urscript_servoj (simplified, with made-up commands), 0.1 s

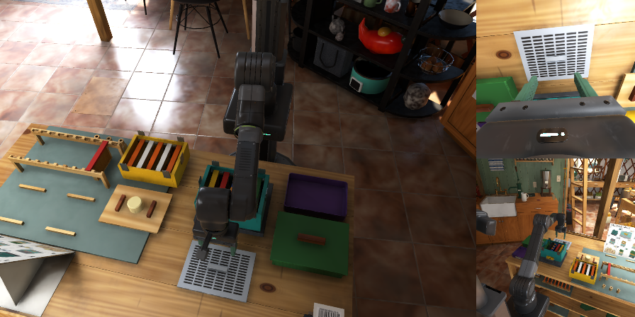R joints -7 60 40 0 80 7, 761 15 988, 0 0 -100, 0 -100 0, 74. Torso joints 489. Base. Camera 1162 173 1893, -62 -15 -77, -22 98 -1
servoj([-0.1150, 1.0550, 0.6910, -0.0016, 1.3921, 0.1159])
rq_move(83)
set_torso([0.489])
set_base([0.000, 0.000, 0.0000])

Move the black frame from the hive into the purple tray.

servoj([-0.1312, 0.9342, 0.8208, -0.0013, 1.3863, 0.1320])
set_base([0.000, 0.000, 0.0002])
